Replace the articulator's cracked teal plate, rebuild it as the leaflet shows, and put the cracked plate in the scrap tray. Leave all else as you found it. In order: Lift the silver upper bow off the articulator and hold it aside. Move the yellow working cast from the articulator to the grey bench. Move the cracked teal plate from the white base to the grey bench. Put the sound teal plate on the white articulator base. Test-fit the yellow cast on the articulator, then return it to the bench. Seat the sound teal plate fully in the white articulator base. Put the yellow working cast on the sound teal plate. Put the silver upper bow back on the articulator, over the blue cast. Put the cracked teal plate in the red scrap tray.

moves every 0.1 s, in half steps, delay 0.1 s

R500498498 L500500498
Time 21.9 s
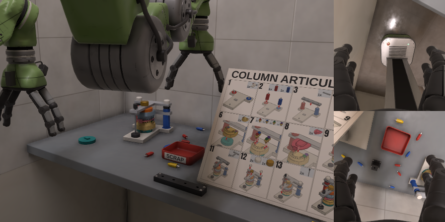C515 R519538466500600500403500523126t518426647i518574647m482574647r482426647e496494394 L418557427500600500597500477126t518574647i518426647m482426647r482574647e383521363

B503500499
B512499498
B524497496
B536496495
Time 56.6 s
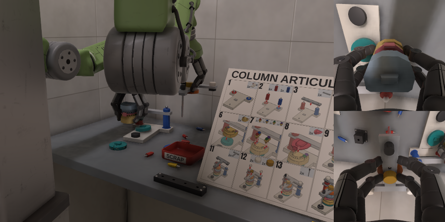C515 R516543493510597524408500539022t518482646i518520646m482519646r482482646e498514409 L467576518500600501408499539045t519530646i518469646m482464646r482536646e428520451

L560500474
L537506483
L518506490
hold
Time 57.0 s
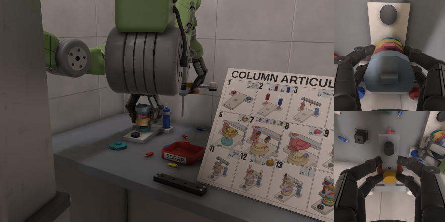C515 R517543493510597524408500539022t518482646i518520646m482519646r482482646e498514409 L481577513500600500408499539045t519530646i518469646m482464646r482536646e435518450

hold
hold
hold
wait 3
L498502499500502500500
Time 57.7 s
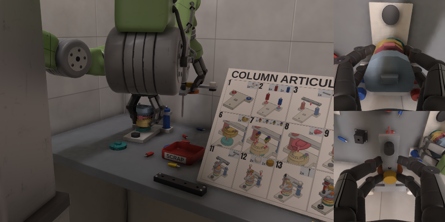C515 R517543493510597524408500539022t518482646i518520646m482519646r482482646e498514409 L481578513500600500408500539045t519530646i518469646m482464646r482536646e435518450

L498508499500504500500
L498510499
L498508499
L497508497
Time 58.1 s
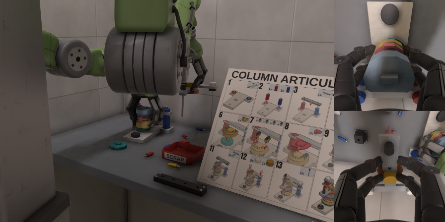C515 R517543493510597524408500539022t518482646i518520646m482519646r482482646e498514409 L481579513500600500409500541045t519530646i518469646m482464646r482536646e435519450

L495508497
L495510497
hold
L497506497
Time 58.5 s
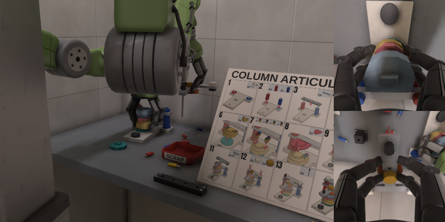C515 R517543493510597524408500539022t518482646i518520646m482519646r482482646e498514409 L481580513500600501409500541045t519530646i518469646m482465646r482536646e435519450

hold
hold
hold
hold
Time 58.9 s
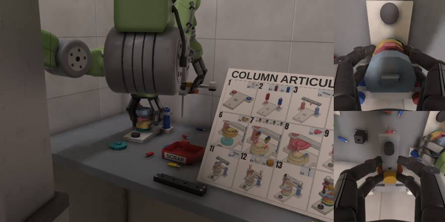C515 R516543493510597524408500539022t518482646i518520646m482519646r482482646e498514409 L481579513500600501409500541045t519531646i518469646m482465646r482536646e435518450

L497502497i501522494m501525494r501475494
L497498495
L497498495i501522494m501524495r501475494
hold
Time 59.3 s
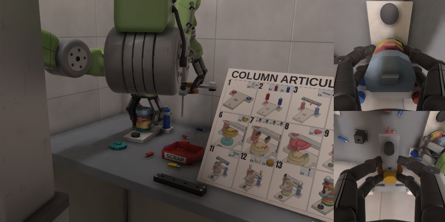C515 R517543493510597524408500539022t518482646i518520646m482519646r482482646e498514409 L481579513500600500409500541045t519531646i518469646m482465646r482536646e435519450

L499498496i501522494m501525494r501475494
L499504496
L499508496
L497508497
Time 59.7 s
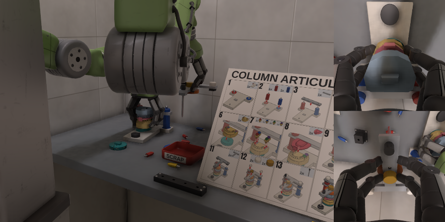C515 R517543493510597524408500539022t518482646i518520646m482519646r482482646e498514409 L481579513500600500409500541045t519530646i518469646m482465646r482536646e435519450

hold
L497506497i501522494m501525494r501475494
Lt499485496i501522494m501525494r501475494
Li501522494m501525494r501475494
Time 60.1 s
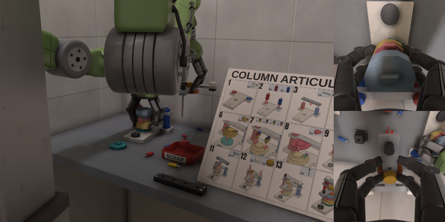C515 R517543493510597524408500539022t518482646i518520646m482519646r482482646e498514409 L481580513500600501409500541045t519530646i518469646m482465646r482536646e435519450

Li501522494m501525494r501475494
L497504497i501522494m501525494r501475494
L497498497i501522494m501525494r501475494
L495494497i501522494m501525494r501475494
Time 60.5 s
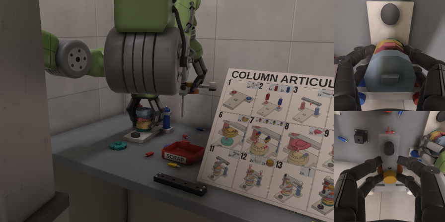C515 R517543493510597524408500539022t518482646i518520646m482519646r482482646e498514409 L481580513500600501409500541045t519531646i518469646m482465646r482536646e435519450

L495492497i501522494m501525494r501475494
L495494495i501522494m501525494r501475494
L497498495i501522494m501525494r501475494
L497504497i501522494m501525494r501475494
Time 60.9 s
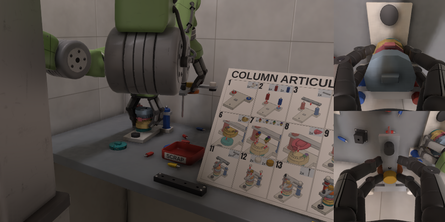C515 R517543493510597524408500539022t518482646i518520646m482519646r482482646e498514409 L481579513500600501409500541045t519531646i518469646m482464646r482536646e435519450

L497508497i501522494m501525494r501475494
L497510497i501522494m501524495r501475494
Li501522494m501524495r501475494
Li501522494m501525494r501475494
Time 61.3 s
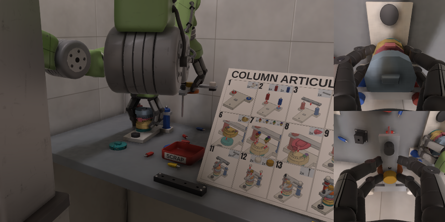C515 R517543493510597524408500539022t518482646i518520646m482519646r482482646e498514409 L481580513500600501409500541045t519531646i518469646m482464646r482536646e435519450

Li501522494m501525494r501475494
Li501522494m502525494r502475494
Li502522494m502525494r502475494
L497502495i502522494m502525494r502475494
